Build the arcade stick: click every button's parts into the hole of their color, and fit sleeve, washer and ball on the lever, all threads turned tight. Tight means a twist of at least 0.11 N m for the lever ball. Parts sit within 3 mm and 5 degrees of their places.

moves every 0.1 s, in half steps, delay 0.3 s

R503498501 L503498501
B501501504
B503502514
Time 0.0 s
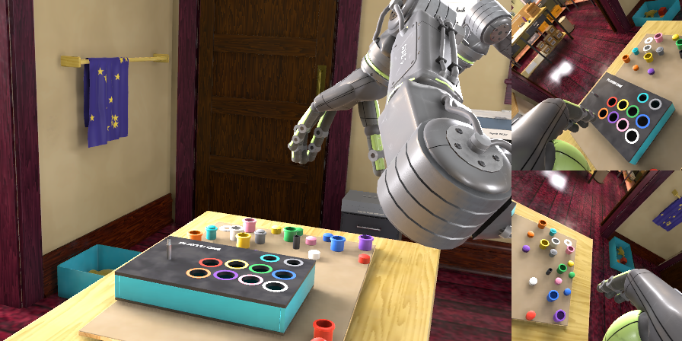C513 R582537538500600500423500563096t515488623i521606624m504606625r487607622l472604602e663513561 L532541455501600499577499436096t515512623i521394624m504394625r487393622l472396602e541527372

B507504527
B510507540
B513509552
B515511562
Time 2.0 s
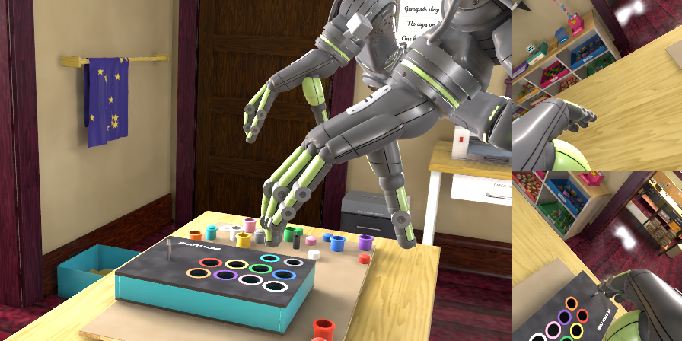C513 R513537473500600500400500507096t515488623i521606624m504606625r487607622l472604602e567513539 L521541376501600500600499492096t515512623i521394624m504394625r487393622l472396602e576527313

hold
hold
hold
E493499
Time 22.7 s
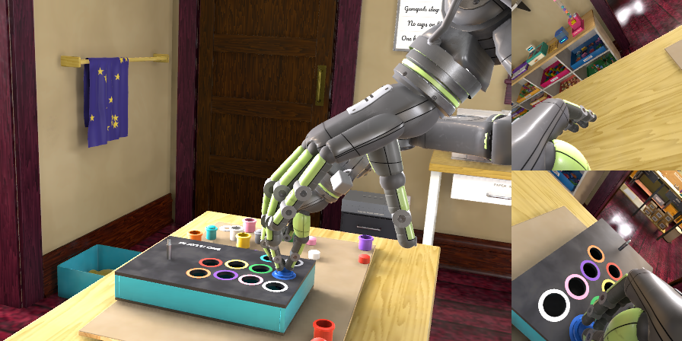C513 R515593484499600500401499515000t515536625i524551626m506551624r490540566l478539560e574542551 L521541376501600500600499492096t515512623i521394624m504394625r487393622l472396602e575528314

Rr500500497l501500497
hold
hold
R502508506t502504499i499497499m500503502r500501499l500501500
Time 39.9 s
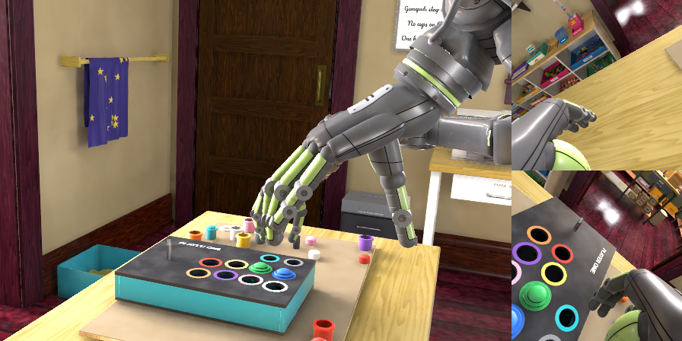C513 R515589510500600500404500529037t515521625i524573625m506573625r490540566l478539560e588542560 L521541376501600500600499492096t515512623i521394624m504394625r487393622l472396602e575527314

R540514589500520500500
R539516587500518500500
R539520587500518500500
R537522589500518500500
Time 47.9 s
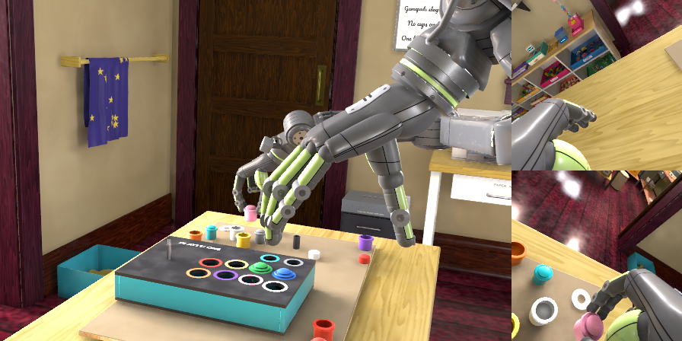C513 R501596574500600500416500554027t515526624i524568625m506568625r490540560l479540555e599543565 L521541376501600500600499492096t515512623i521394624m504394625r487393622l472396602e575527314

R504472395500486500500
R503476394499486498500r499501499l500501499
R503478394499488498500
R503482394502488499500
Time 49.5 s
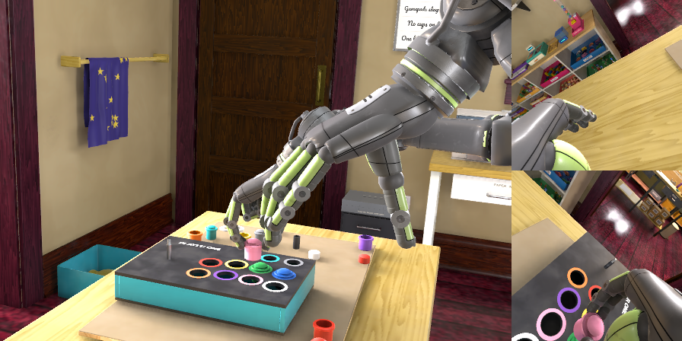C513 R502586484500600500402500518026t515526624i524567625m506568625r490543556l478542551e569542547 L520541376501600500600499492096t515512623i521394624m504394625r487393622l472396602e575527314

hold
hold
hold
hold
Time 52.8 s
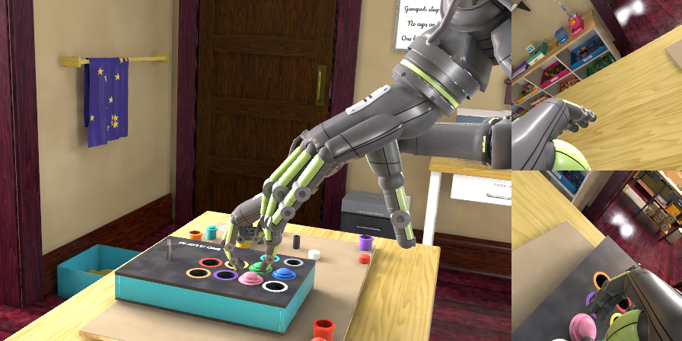C513 R502592477500600500401500515024t515528624i524567625m506567625r490540566l479539559e565545541 L520541376501600500600499492096t515512623i521394624m504394625r487393622l472396602e575528314

Rt500504500i500496500m500495500
Rt500505500i500496500m500495500
R501500502t500505500i500495500m500495500
R501506502t500505500i500495500m500495500
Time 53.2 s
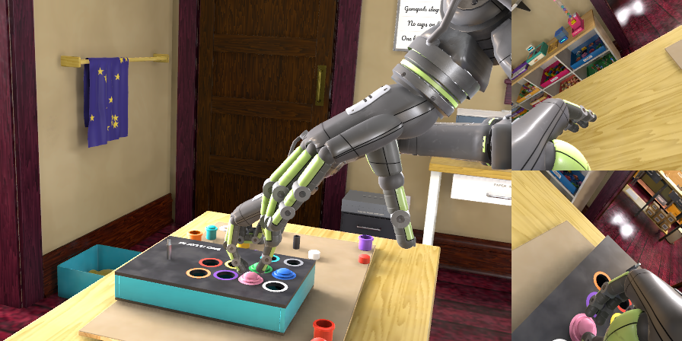C513 R502592477500600500401500515014t515533624i524562625m506560625r490540566l479539560e565545541 L520541376501600500600499492096t515512623i521394624m504394625r487393622l472396602e575528314

R501512502t500505500i500495500m500495500
R503520500t500505500i500495500m500496500
R504532502t500501499i500495500
R505542503t501508497i499499499m500499499r500500499l500500499
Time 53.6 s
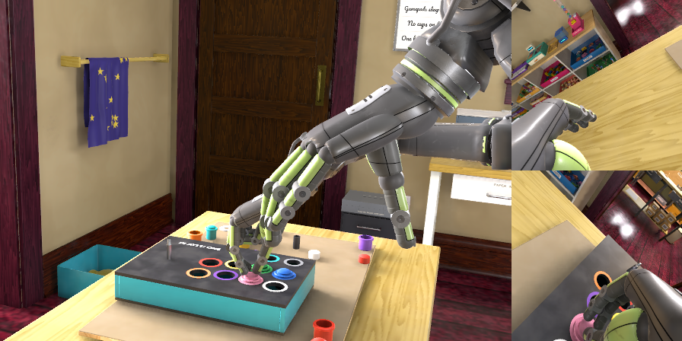C513 R501593477500600500401500515001t515538625i524556625m506553625r490540566l479539560e565545541 L520541376501600500600499492096t515512623i521394624m504394625r487393622l472396602e575528314

R503544503t502510496i499499498m500501500r500500497l500500498
R503546503l500500497
Rt502510498r500500497
Rl500501498
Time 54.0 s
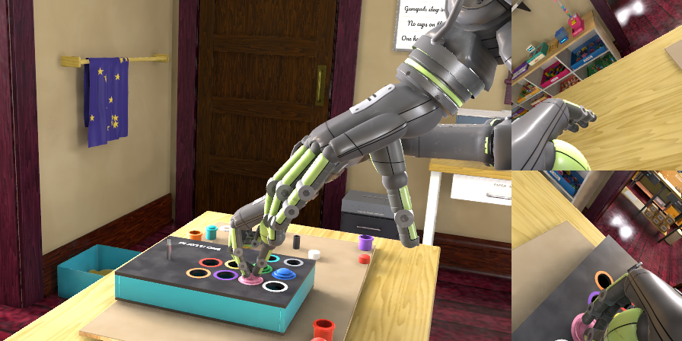C513 R502594477498600500401498515000t514538625i524554625m506549623r490540566l479539559e565546541 L521541376501600500600499492096t515512623i521394624m504394625r487393622l472396602e575528314

hold
R501538507t503508497m500501501r500501499l500500499
R501510507t503502499i499502500m500506502r500501500l501500500e500496500
R500478513t502490500i501511501m500516503r500500502l500500502e502478506
R503464547500506500500t502481501i500515501m500521503
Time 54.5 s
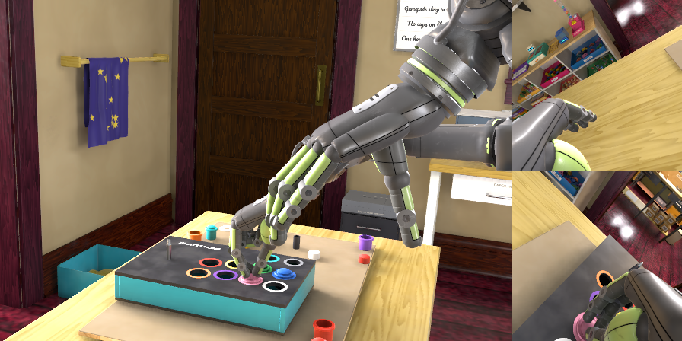C513 R502594477499600499401499515000t513540624i524555625m506549623r490540562l478540556e565547541 L522541376501600500600499492096t515512623i521394624m504394625r487393622l472396602e575528314

R508464582500510503500t500482500i500514500m500517501r500500502
R513480604500512503500t500489500r500500502l500500501
R510490606498512501500r500500502
R509504605499512498500l500500501e559494547
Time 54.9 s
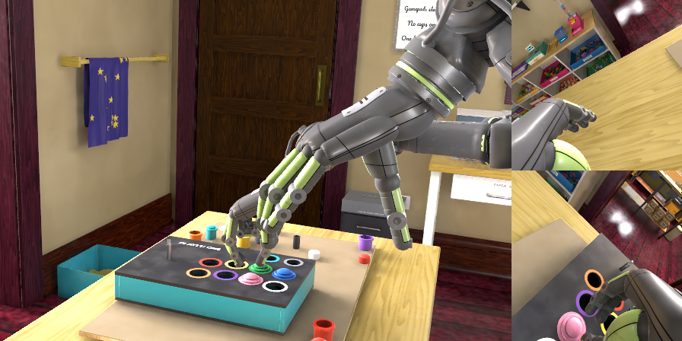C513 R501590484501600500402501518025t515527625i524568626m506567626r490540564l478540558e567543544 L520542376501600500600499492096t515512623i521394624m504394625r487393622l472396602e575528314

R506512604500514500500
R506518601500514500500l501499501
R505524600500512500500
R506534596500512500500
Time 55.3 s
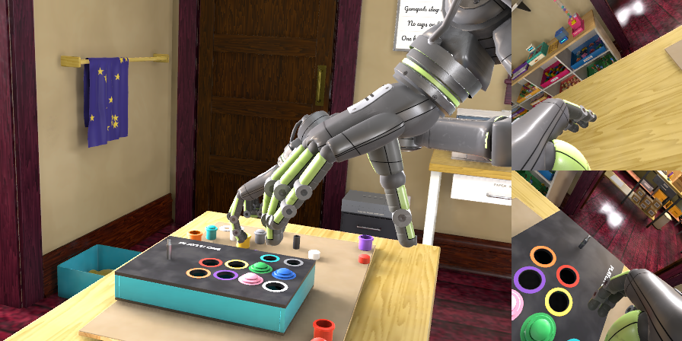C513 R503589506500600500404500527038t515520624i524573625m506573625r490540566l478540559e579542555 L521541376501600500600499492096t515512623i521394624m504394625r487393622l472396602e575528314

R507540590501512502500
R506544573501512502500
R505540553500510500500
R502524527
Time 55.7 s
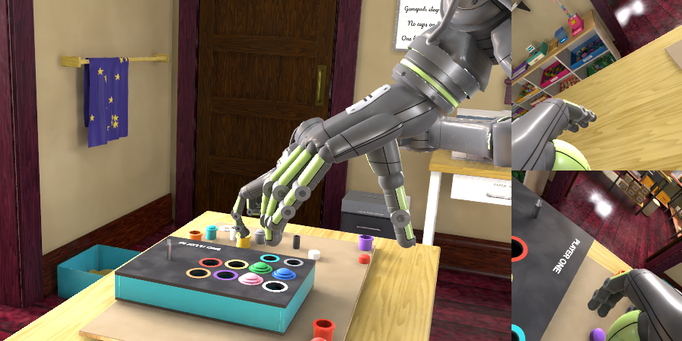C513 R504596527500600500407500536038t515520624i524573625m506573625r490540566l479539559e591544562 L521541376501600500600499492096t515512623i521394624m504394625r487393622l472396602e575528314

R501506507
hold
hold
hold
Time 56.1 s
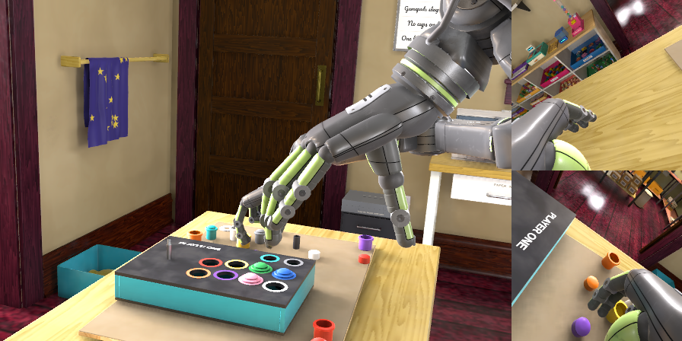C513 R505603537500600500409500541038t515520624i524573625m506573625r490540566l479539559e596546563 L520541376501600500600499492096t515512623i521394624m504394625r487393622l472396602e575528314

hold
R500496497
hold
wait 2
R502516499t500506500i500495500m500495500e496500498
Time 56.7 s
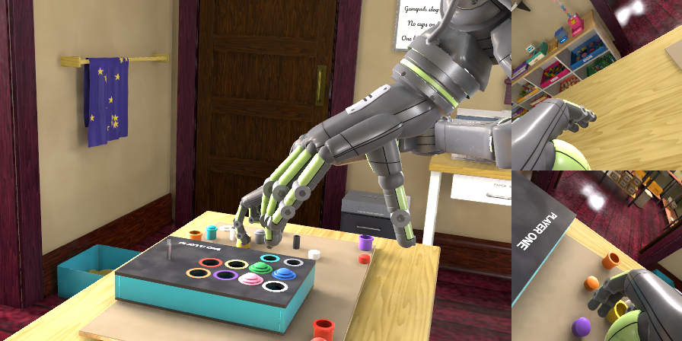C513 R505603537500600500409500540038t515520624i524573625m506573625r490540566l479539559e595546563 L520541376501600500600499492096t515512623i521394624m504394625r487393622l472396602e575528314

R499532498e496502498
R499528498t500505500i500495500m500495500
R500516500t500505500i500495500m500495500
R503506500t500504500i500495500m500495500
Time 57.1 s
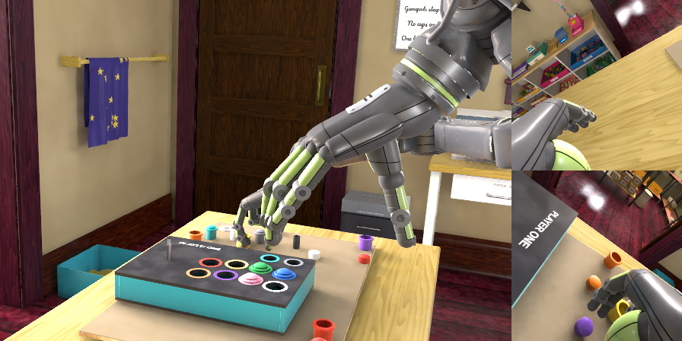C513 R505605536500600500409500540032t515523625i524570625m506570625r490540566l479539559e595546563 L521541376501600500600499492096t515512623i521394624m504394625r487393622l472396602e575528314

Rt500505500i500495500m500495500
Rt500504500i500495500m500495500
R502494499t500500499i500495500m500494500
R502474499t500504499i499498500m500498499
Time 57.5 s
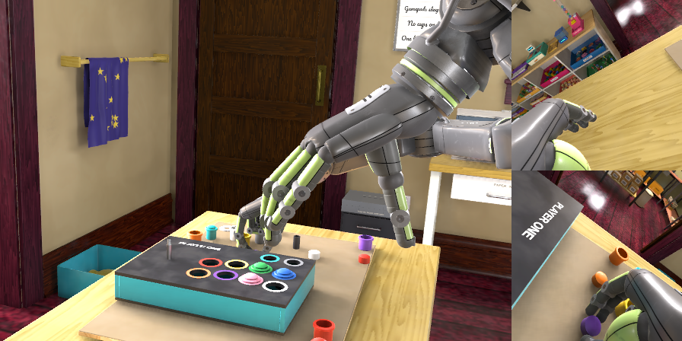C513 R504609536500600500409500540020t515529625i524564625m506564625r490540566l479539559e594546563 L520541376501600500600499492096t515512623i521394624m504394625r487393622l472396602e575528314

R508454501t501511497i499498499m500497498r500500498l500500498
R540452514500502500500t502518495i499496498m500496497r500500497
R574460524t501516495i499494497m500494497r500500497l501500497
R594472532500504500500t501514496i499492497m500492497r500500497
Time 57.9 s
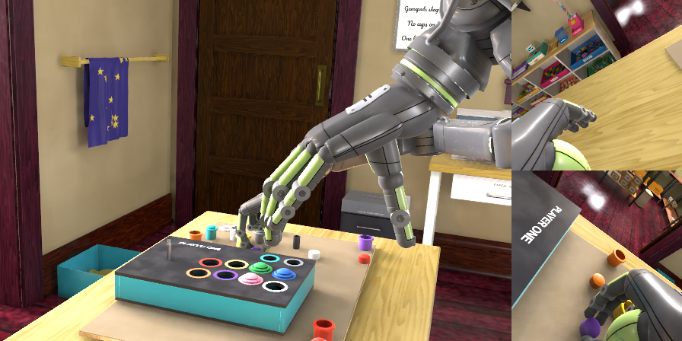C513 R504605536500600500409500540018t515529625i524561626m506561626r490540566l479539559e595546563 L520541376501600500600499492096t515512623i521394624m504394625r487393622l472396602e575528314

R598482533500504500500r500500497l501501498
R596490535500504500500r500500497l500500498
R595492533500504500500
R596496532499504498500r500500497l500500498
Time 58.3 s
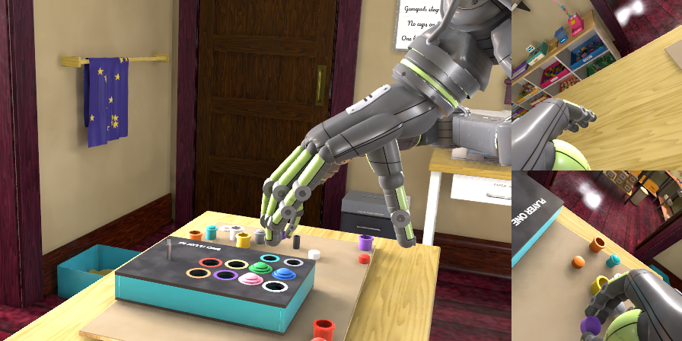C513 R520598542500600500410500543015t516531624i524562625m506562625r490540562l479539556e608542568 L521541376501600500600499492096t515512623i521394624m504394625r487393622l472396602e575528314

R596498532499504498500
R595500533500504500500e608478486
R594504532500504500500r499501498l500501498
R587506530
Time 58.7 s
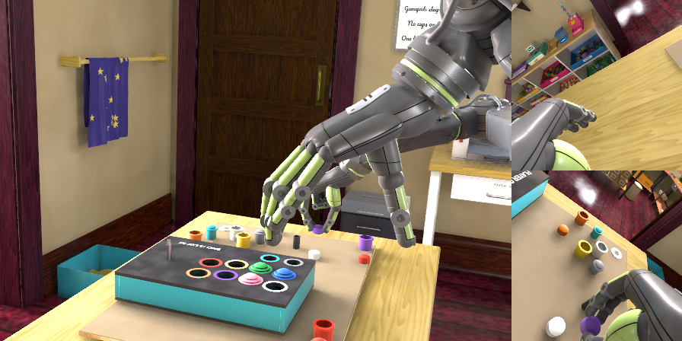C513 R540597549500600500411500545015t516531624i524562625m506562625r491540559l479540553e630537570 L521541376501600500600499492096t515512623i521394624m504394625r487393622l472396602e575528314

R576508526499502498500
R555508519r500502499l500501499
R536506512500502500500
R518504506
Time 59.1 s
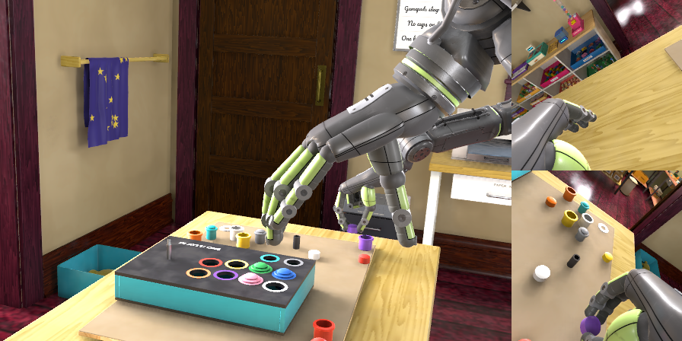C513 R559598556500600500412500547015t516531624i524562625m506562625r490541557l478541551e652532565 L521541376501600500600499492096t515512623i521394624m504394625r487393622l472396602e575528314

hold
hold
hold
hold
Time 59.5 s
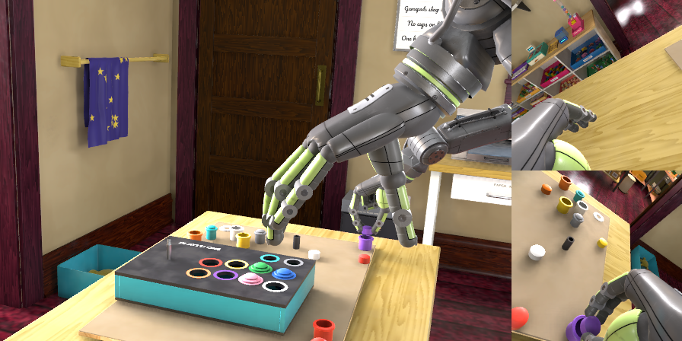C513 R566599559499600500412500548015t516531624i524562625m506562625r490542556l478542551e661529561 L521541376501600500600499492096t515512623i521394624m504394625r487393622l472396602e575528314

hold
R497498500
hold
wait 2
R500504497
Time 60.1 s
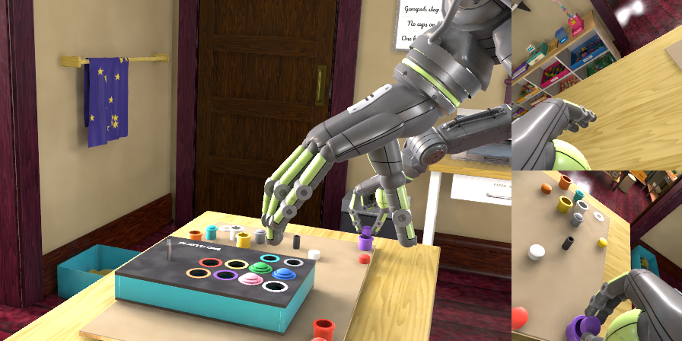C513 R566599559500600500412500548015t516531624i524562625m506562625r490542556l478542551e660529561 L521541376501600500600499492096t515512623i521394624m504394625r487393622l472396602e575528314

R500508497
R500510497
R502508499
R502506499
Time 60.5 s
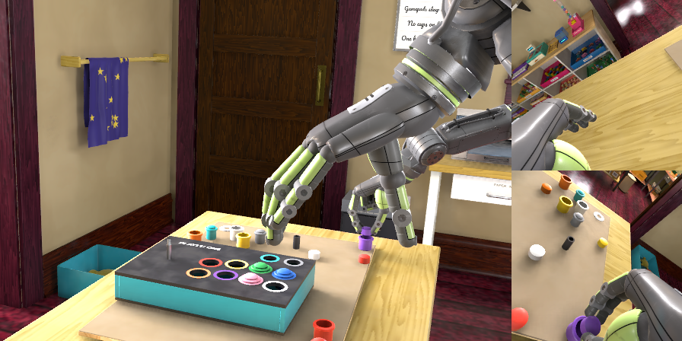C513 R566600559500600500412500548015t516531624i524562625m506562625r490542556l478542551e660529561 L521541376501600500600499492096t515512623i521394624m504394625r487393622l472396602e575528314

R500504500
hold
hold
R499498498t501510498i499495499m500494498
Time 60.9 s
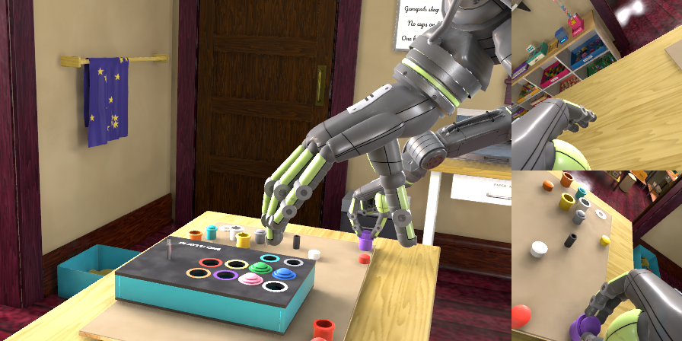C513 R566602559500600500412500548015t516531624i524562625m506562625r490542556l478542551e660529561 L521541376501600500600499492096t515512623i521394624m504394625r487393622l472396602e575528314

Rt500504499i500498499m500498499
R499494498t500499500i500501500m500501500
R502492499t500497500i500504500m500503500
R502492499t500496500i500505500m500505500
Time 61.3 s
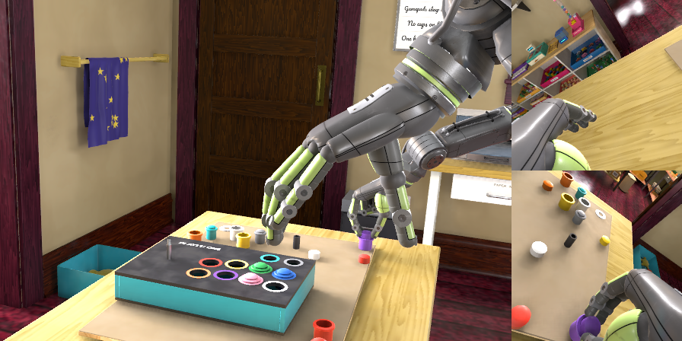C513 R566602559500600500412500548016t516531624i524562625m507562625r490542556l478542551e660529561 L521541376501600500600499492096t515512623i521394624m504394625r487393622l472396602e575528314

R500498500t500490500i500511500m500512500r500500503l500499504
R499514498t500492500i499508500m500509500r500499504l500499503
R500526497i499505500r500498507l501498505
R500520497r500499504l500500503
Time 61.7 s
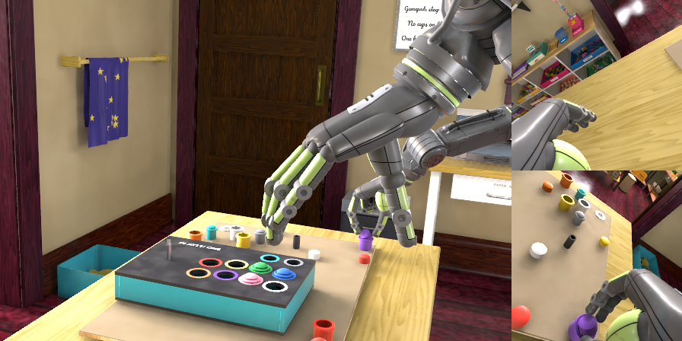C513 R566601558500600500412500548025t515526625i525567625m507566625r490542556l478541551e660529561 L521541376501600500600499492096t515512623i521394624m504394625r487393622l472396602e575528314

Rr500500503l500500503
Rr500500502l500500502
R500498500r500500502
Rr500500502l501500501
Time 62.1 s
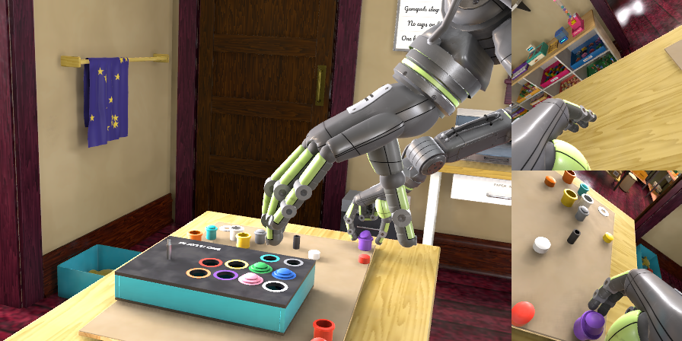C513 R566605558500600500412500548039t515520624i524573625m507574625r490541563l478540556e659530562 L521541376501600500600499492096t515512623i521394624m504394625r487393622l472396602e575528314

Rt500505500i500496500m500495500r500499502l501499502
hold
R500500500t500505500i500496500m500495500
Rt500504500i500496500m500494500
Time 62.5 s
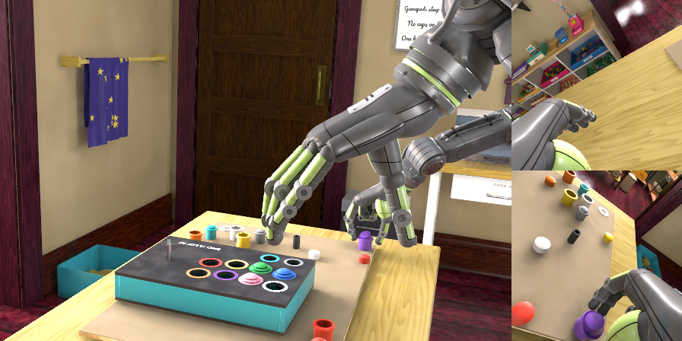C513 R566605558500600500412500548039t515520624i524573625m507574625r490541565l479540558e659530562 L521541376501600500600499492096t515512623i521394624m504394625r487393622l472396602e575528314

Rt499500500i500496500
Rt500503499i500499500m500499499
Rt500510498i499498499m499498498r500501498l500501499
R499496498t501516497i499496499m499495498r500500497l501500497
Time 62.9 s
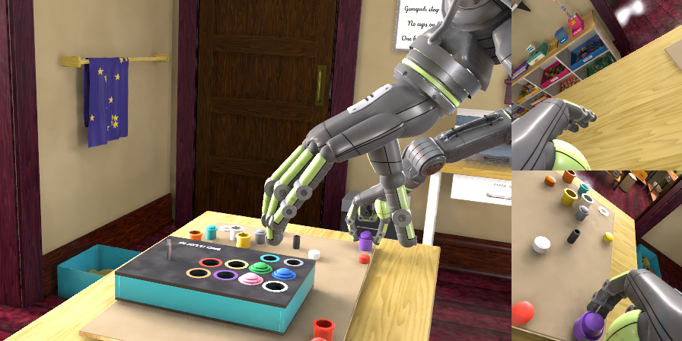C513 R566605558500600500412500548029t515524625i524568625m507567626r490540566l479539560e659530562 L521541376501600500600499492096t515512623i521394624m504394625r487393622l472396602e575528314

R499488498t501515497i499494499m500493498r500500497l501500497
R500472497i499493499m500492498r500500497l501500497
R496456493t501513497i499491498r500500497l500500497
R470450467502494499500i499492498r500500497
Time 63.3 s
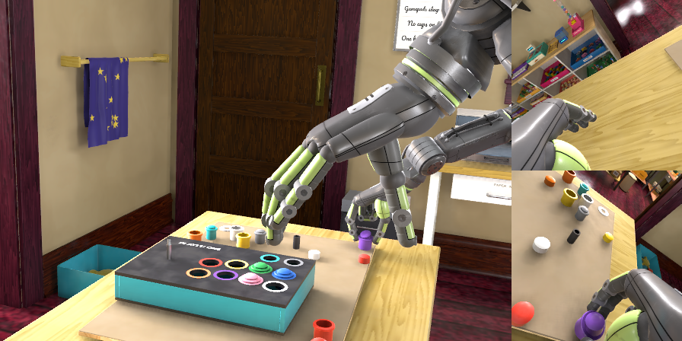C513 R566605558500600500412500548026t515527624i524569625m506567625r490540564l479539558e658530562 L521541376501600500600499492096t515512623i521394624m504394625r487393622l472396602e575528314

R443454441502488499500t501514496r500500497l500500498
R428462425500484500500
R422466422500484500500r500501497l500501498
R422470422500484500500
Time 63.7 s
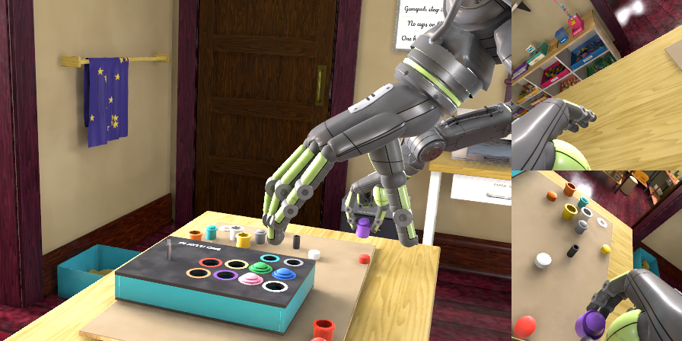C513 R562596554500600500411500546024t515527624i523567625m506566625r490540560l479539554e658529562 L521541376501600500600499492096t515512623i521394624m504394625r487393622l472396602e575528314

R424474420500484500500
R425476419500484500500r499501499l500501499
R424478420500484500500
R424480420500484500500e379518488
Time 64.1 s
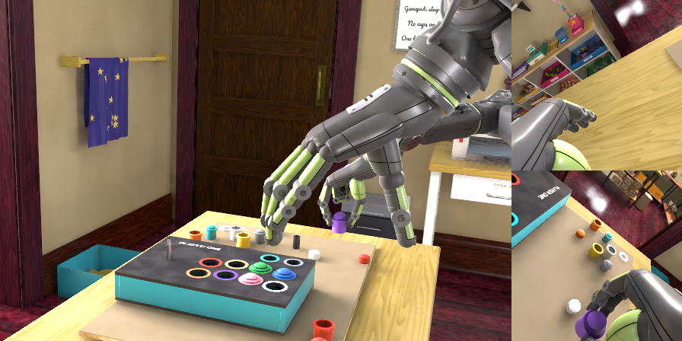C513 R545589537500600500406500535023t515528624i524567625m506566625r490541557l479540552e638534569 L521541376501600500600499492096t515512623i521394624m504394625r487393622l472396602e575528314

R422484419500484500500t501512497r500502499l500501499e380510477
R423486419501486502500
R425488419501486502500
R425492419498484501500
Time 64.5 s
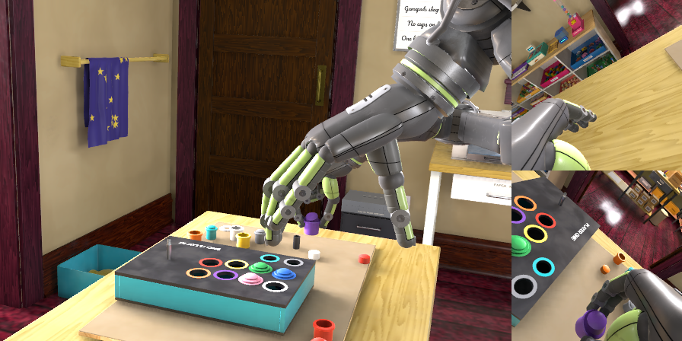C513 R529585520500600500403500524023t515528624i524567625m506566625r490542557l478541551e612540568 L520541376501600500600499492096t515512623i521394624m504394625r487393622l472396602e575528314

R424494420498484501500
R424500420500484503500
R425506422500484503500
R433512428500486500500e430504441
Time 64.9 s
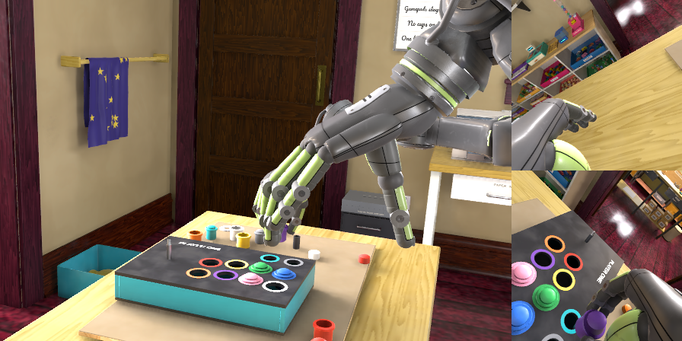C513 R512584502501600500401501513023t515528624i524567625m506566625r490543556l478542551e588542560 L520541376501600500600499492096t515512623i521394624m504394625r487393622l472396602e575528314

R441516438500488500500e443500446
R457514455500492503500e461504459
R474514472500494503500
R488506489
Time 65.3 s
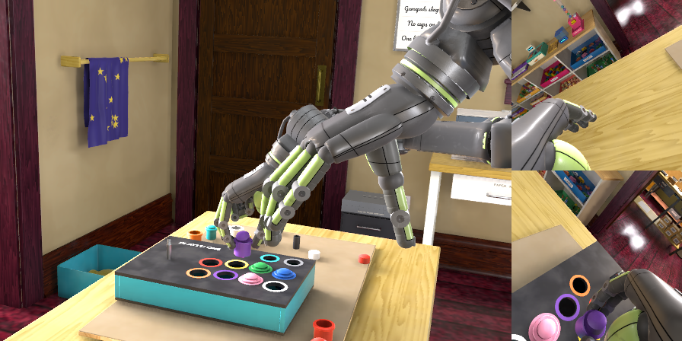C513 R496586486501600500400501502023t515528624i524567625m506566625r490543556l478542551e571544548 L520541376501600500600499492096t515512623i521394624m504394625r487393622l472396602e575528314

hold
hold
hold
hold
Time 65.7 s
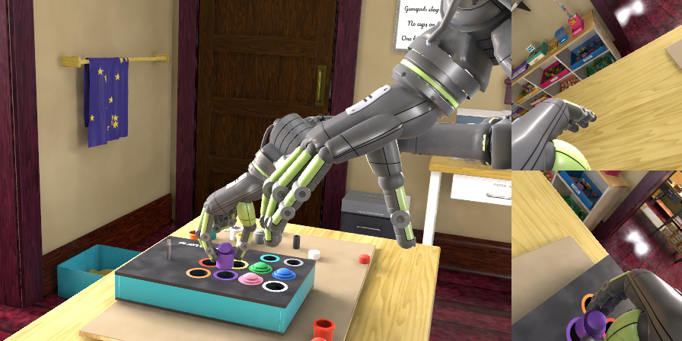C513 R491589481500600500400500498023t515528624i524567625m506566625r490543556l478542551e565544541 L520541376501600500600499492096t515512623i521394624m504394625r487393622l472396602e575528314

hold
R504498502
hold
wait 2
R504508505
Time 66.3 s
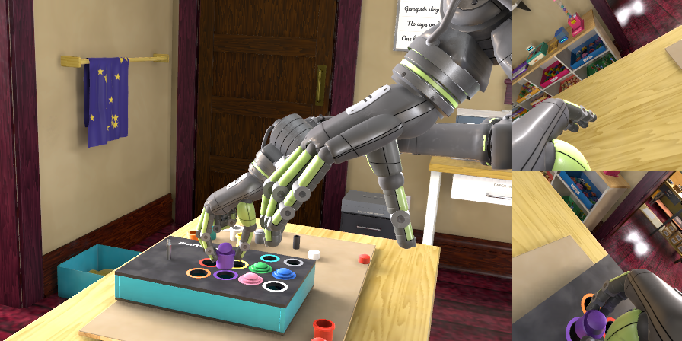C513 R491589481500600500400500498023t515528624i524567625m506566625r490543556l478542551e565545541 L520541376501600500600499492096t515512623i521394624m504394625r487393622l472396602e575528314

R505518506
R504522505
R503520500
R503516500
R501510502
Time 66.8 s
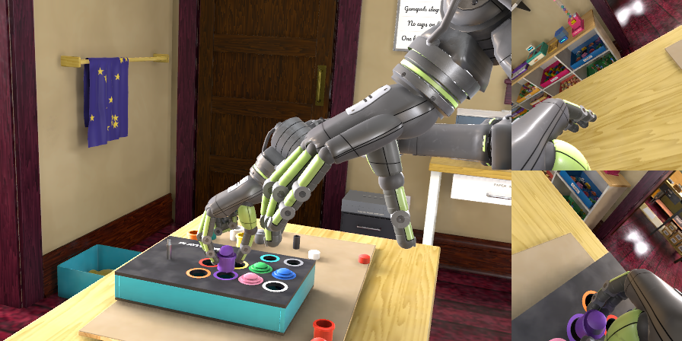C513 R492591481500600500400500498023t515528624i524567625m506566625r490543556l478542551e566546542 L520541376501600500600499492096t515512623i521394624m504394625r487393622l472396602e575528314

R501504502
hold
hold
hold
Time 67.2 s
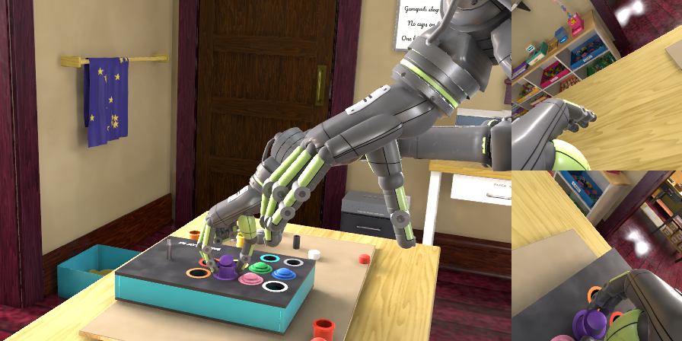C513 R492595481500600500400500498023t515528624i524567625m506566625r490543556l478542551e566548542 L520541376501600500600499492096t515512623i521394624m504394625r487393622l472396602e575528314

Rt501506499i499496499m500497499
R501494502t501500500i500499500m500499500
R503484500t500498500i500502500m500502500
R503476500t500498500i500504500m500504500
R503482500
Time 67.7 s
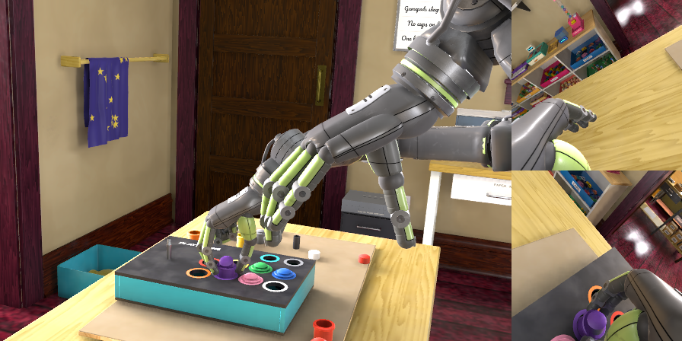C513 R492595481500600500400500498024t515527624i523567625m506566625r490543556l478542551e566548542 L520541376501600500600499492096t515512623i521394624m504394625r487393622l472396602e575528314

R501492502
Rt500499500i500499500m500501500r500499502l500499501
Ri500499500m500501500r500500504l501498505
Rt500499500r500499504l500499504
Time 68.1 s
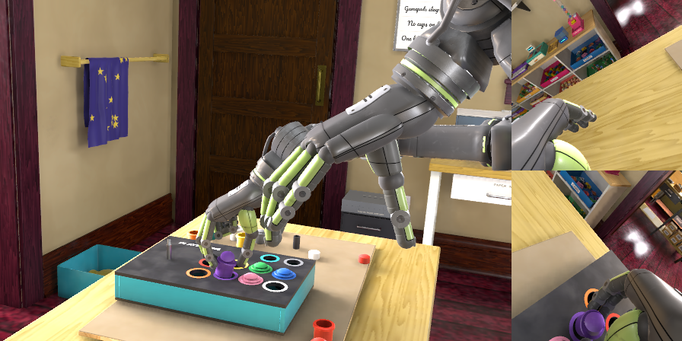C513 R492592481500600500400500498030t515524624i523571625m506569625r490543556l478542551e566546542 L520541376501600500600499492096t515512623i521394624m504394625r487393622l472396602e575528314

Rr500497504l501498504
Ri500501500r500498504l501499504
Rt500505500i500495500m500495500r500499505l501499504
R500500500i500495500r500500504l500500503
